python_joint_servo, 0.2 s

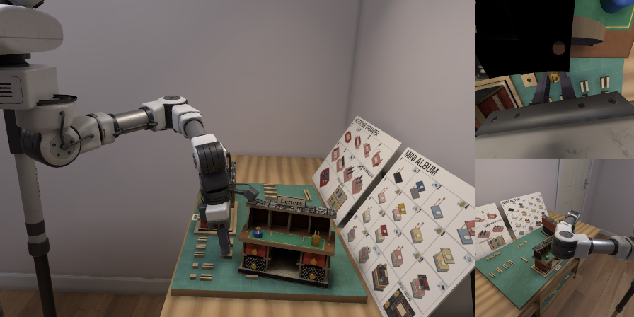R joints -43 96 94 126 97 80 -73, 650 -135 45, 18 -3 -98, -17 -98 0, 21. Torso joints 609. Base. Camera 544 -921 506, 15 94 -29, 99 -15 3
arm.servo_j([-0.757, 1.680, 1.640, 2.191, 1.698, 1.400, -1.277])
arm.gripper.move(0.021)
torso.move(0.609)
base.move(0.000, 0.000, 0.000)

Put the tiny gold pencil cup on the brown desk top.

arm.gripper.move(0.000)
